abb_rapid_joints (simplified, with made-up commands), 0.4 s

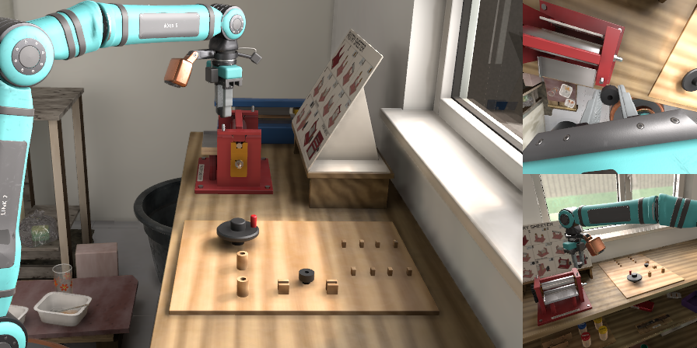R joints -67 8 85 0 87 -164, 329 626 1008, 0 0 -100, 78 -63 0, 29. Base. Camera 994 -901 1459, -32 88 -35, 94 35 2
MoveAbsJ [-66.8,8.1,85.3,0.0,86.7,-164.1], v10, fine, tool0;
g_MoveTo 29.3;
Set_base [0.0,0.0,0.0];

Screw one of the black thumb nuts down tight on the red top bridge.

MoveAbsJ [-67.9,9.2,85.3,0.2,85.2,-167.4], v60, fine, tool0;
g_MoveTo 0.0;
Set_base [0.0,-0.1,0.0];
